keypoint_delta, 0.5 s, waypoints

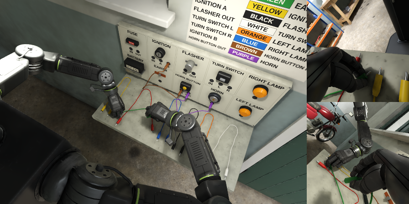R -18 733 404, -34 86 38, -73 -49 48, 4, tips 12 29 105, 20 46 105, 5 45 105, -9 36 47, -18 35 43. L -188 856 481, 0 100 0, -41 0 91, 9, tips 13 -26 105, 20 -48 106, 5 -48 105, -8 -34 55, -18 -33 50. Base. Camera 868, -1 84 54, 100 1 0

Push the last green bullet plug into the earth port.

R491495515513501506518507501t501510497i499496498m500495498r500500500l500500500 L498477500506500493499500509t501484494i499506497m499507497r500500496l501500497
